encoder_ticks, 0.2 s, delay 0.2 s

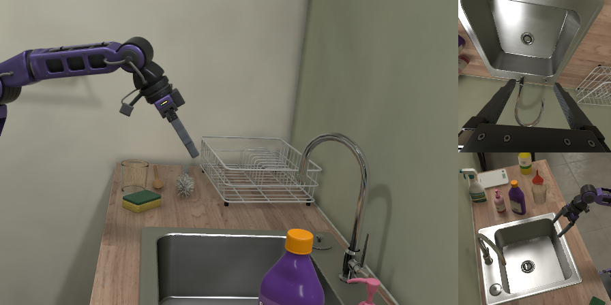R joints 20 11 -7 67 12 69 -22, 552 -208 1289, 56 -8 -83, 10 99 -3, 80. Torso joints 56. Camera 280 -1363 1609, 29 92 -26, 96 -27 10
2278,2172,1973,2814,2187,2835,1793,80,56

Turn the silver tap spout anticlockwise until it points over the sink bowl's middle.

2226,2225,1994,2839,2193,2588,1855,80,56
